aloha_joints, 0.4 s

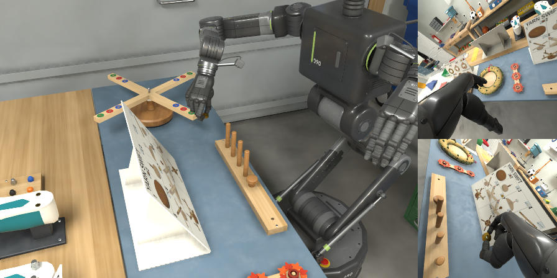R joints 77 44 -72 111 65 -66 27, 487 -96 173, 0 0 -100, 77 64 0, 8, tips 17 31 106, 18 63 108, 6 44 65, -10 42 58, -21 41 52. L joints 102 92 -59 115 83 -97 37, 362 464 383, 0 0 -100, -96 -29 0, 96, tips 15 12 123, 21 -106 124, 4 -106 125, -13 -107 122, -28 -104 102. Torso joints 261. Base. Camera 990 866 852, -39 -72 -58, -88 47 0
[1.787, 1.601, -1.034, 2.013, 1.446, -1.687, 0.647, 1.00, 0.015, 0.012, 0.123, 0.021, -0.106, 0.124, 0.004, -0.106, 0.125, -0.013, -0.107, 0.122, -0.028, -0.104, 0.102, 1.339, 0.769, -1.263, 1.939, 1.129, -1.146, 0.467, 0.08, 0.017, 0.031, 0.106, 0.018, 0.063, 0.108, 0.006, 0.044, 0.065, -0.010, 0.042, 0.058, -0.021, 0.041, 0.052, 0.261, 0.000, 0.000, 0.000]

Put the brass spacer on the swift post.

[1.784, 1.603, -1.037, 2.014, 1.444, -1.682, 0.646, 1.00, 0.015, 0.012, 0.123, 0.021, -0.106, 0.124, 0.004, -0.106, 0.125, -0.013, -0.107, 0.122, -0.028, -0.104, 0.102, 1.312, 0.982, -1.189, 1.844, 1.373, -1.079, 0.101, 0.00, 0.017, 0.034, 0.105, 0.019, 0.058, 0.106, 0.006, 0.044, 0.065, -0.010, 0.042, 0.058, -0.021, 0.041, 0.052, 0.263, 0.000, 0.000, 0.000]
